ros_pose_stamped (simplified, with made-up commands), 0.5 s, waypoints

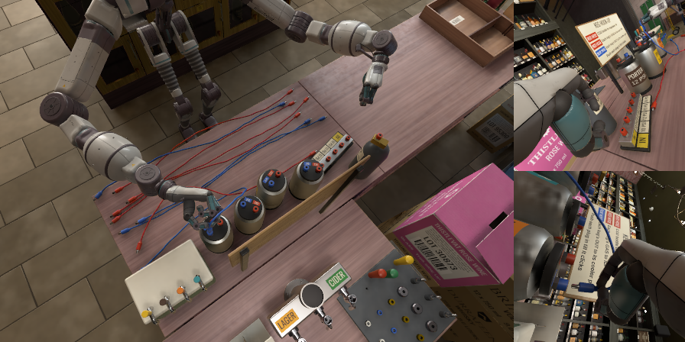R 996 -381 283, 98 -17 -11, 19 95 25, 0, tips 20 47 133, 28 65 137, 9 56 78. L 887 428 195, 31 -35 -88, -57 67 -47, 10, tips 24 -36 133, 26 -80 135, 8 -54 93. Base. Camera 1223 -413 1184, -31 27 -91, 58 81 4
right_pose: {position: {x: 0.9963, y: -0.3812, z: 0.2832}, orientation: {x: 0.155, y: 0.730, z: 0.028, w: 0.665}}
right_gripper: {position: 0.0000}
right_thumb: {thumb_x: 0.0201, thumb_y: 0.0470, thumb_z: 0.1327}
right_index: {index_x: 0.0277, index_y: 0.0650, index_z: 0.1365}
right_middle: {middle_x: 0.0086, middle_y: 0.0562, middle_z: 0.0782}
left_pose: {position: {x: 0.8872, y: 0.4282, z: 0.1948}, orientation: {x: -0.335, y: 0.911, z: -0.226, w: 0.085}}
left_gripper: {position: 0.0105}
left_thumb: {thumb_x: 0.0245, thumb_y: -0.0363, thumb_z: 0.1332}
left_index: {index_x: 0.0263, index_y: -0.0800, index_z: 0.1352}
left_middle: {middle_x: 0.0083, middle_y: -0.0544, middle_z: 0.0928}
base: {forward: 0.0000, left: 0.0000, turn_left: 0.000}

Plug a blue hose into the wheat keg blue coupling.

right_pose: {position: {x: 0.9952, y: -0.3844, z: 0.2706}, orientation: {x: 0.155, y: 0.730, z: 0.022, w: 0.665}}
right_gripper: {position: 0.0001}
right_thumb: {thumb_x: 0.0264, thumb_y: 0.0620, thumb_z: 0.1247}
right_index: {index_x: 0.0312, index_y: 0.0491, index_z: 0.1256}
right_middle: {middle_x: 0.0086, middle_y: 0.0562, middle_z: 0.0783}
left_pose: {position: {x: 0.8872, y: 0.4281, z: 0.1948}, orientation: {x: -0.335, y: 0.911, z: -0.225, w: 0.085}}
left_gripper: {position: 0.0104}
left_thumb: {thumb_x: 0.0242, thumb_y: -0.0366, thumb_z: 0.1326}
left_index: {index_x: 0.0264, index_y: -0.0802, index_z: 0.1353}
left_middle: {middle_x: 0.0083, middle_y: -0.0543, middle_z: 0.0931}
base: {forward: 0.0001, left: 0.0000, turn_left: 0.000}
